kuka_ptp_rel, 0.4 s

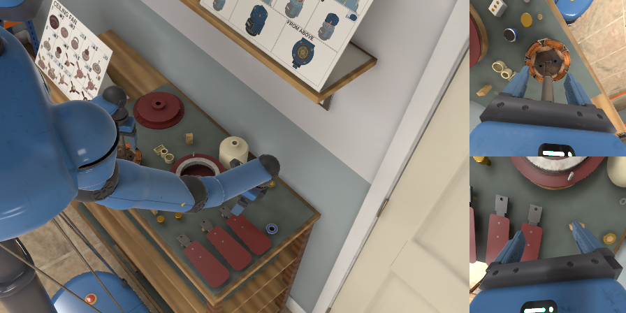R joints 1 34 40 15 -82 61, 579 -165 890, -12 26 -96, 91 42 0, 94. L joints 6 -7 105 0 -98 34, 392 249 931, 0 0 -100, -65 76 0, 71. Torso joints 845. Base. Camera -131 -797 2284, 45 44 -78, 75 -66 6

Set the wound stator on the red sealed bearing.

L: PTP_REL {A1 -0.08, A2 -0.08, A3 0.05, A4 0.00, A5 0.01, A6 0.08}
L: GRIP(12.9)
